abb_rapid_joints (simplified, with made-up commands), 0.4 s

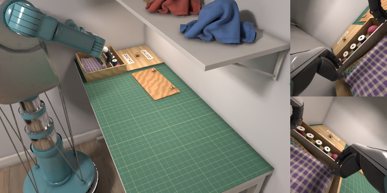R joints 57 2 -93 76 11 -84 109, 486 25 888, 14 5 -99, 93 -36 11, 20, tips 15 29 124, 21 64 125, 4 64 125. L joints 24 21 -23 85 22 -53 -1, 554 215 890, 14 5 -99, -93 35 -11, 20, tips 15 -29 125, 21 -64 126, 4 -64 125. Torso joints 421. Base. Camera -237 -1108 1587, 54 59 -59, 72 -70 -4
T_ROB_R: MoveAbsJ [56.7,2.0,-92.9,76.3,11.1,-83.9,108.6], v10, fine, tool0;
T_ROB_R: g_MoveTo 20.2;
T_ROB_R: Set_thumb [15.2,29.0,124.3];
T_ROB_R: Set_index [20.7,64.4,125.4];
T_ROB_R: Set_middle [4.1,64.1,125.1];
T_ROB_L: MoveAbsJ [24.2,20.9,-23.3,84.9,22.0,-53.3,-1.3], v10, fine, tool0;
T_ROB_L: g_MoveTo 20.2;
T_ROB_L: Set_thumb [15.3,-29.1,124.5];
T_ROB_L: Set_index [20.7,-64.3,125.7];
T_ROB_L: Set_middle [4.3,-64.3,125.4];
Set_torso [420.9];
Set_base [0.0,0.0,0.0];

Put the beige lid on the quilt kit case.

T_ROB_R: MoveAbsJ [58.0,2.7,-91.2,78.9,12.9,-86.1,106.9], v50, fine, tool0;
T_ROB_R: g_MoveTo 20.9;
T_ROB_R: Set_thumb [15.1,28.6,124.4];
T_ROB_R: Set_index [20.6,64.6,125.4];
T_ROB_R: Set_middle [4.1,63.5,125.0];
T_ROB_L: MoveAbsJ [25.7,21.3,-23.2,86.7,22.7,-57.0,-0.9], v50, fine, tool0;
T_ROB_L: g_MoveTo 20.0;
T_ROB_L: Set_thumb [15.4,-29.2,124.6];
T_ROB_L: Set_index [20.7,-64.9,125.8];
T_ROB_L: Set_middle [4.3,-64.4,125.7];
Set_base [0.0,-0.2,0.0];
